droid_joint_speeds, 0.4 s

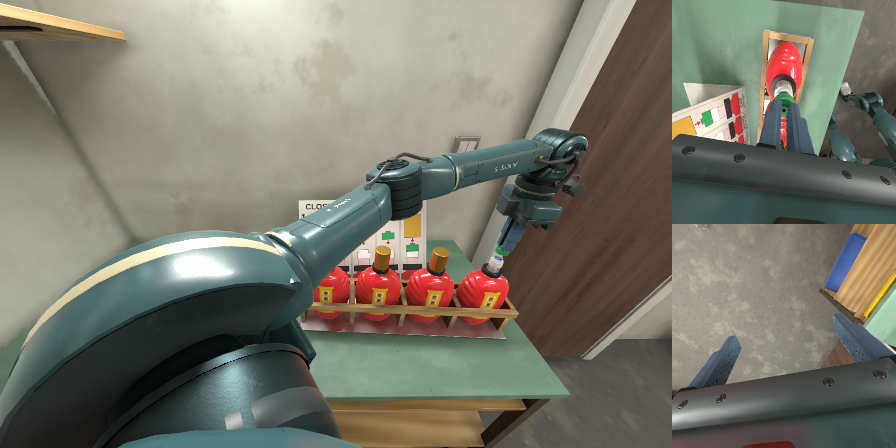R joints -22 125 33 115 -58 82 -140, 377 -299 343, 0 0 -100, 0 100 0, 110. L joints 94 18 -80 44 -96 100 -16, 625 193 283, 0 0 -100, -66 -75 0, 8. Torso joints 442. Base. Head 56 32. Camera 79 74 591, 47 70 -54, 83 -56 0

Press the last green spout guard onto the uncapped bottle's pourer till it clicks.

[0.00, 0.00, 0.00, 0.00, 0.00, 0.00, 0.00, 0.00, -0.05, 0.02, -0.01, 0.04, -0.01, -0.05, 0.01, 0.94, 0.000, 0.000, 0.000, 0.000, 0.00, 0.00]
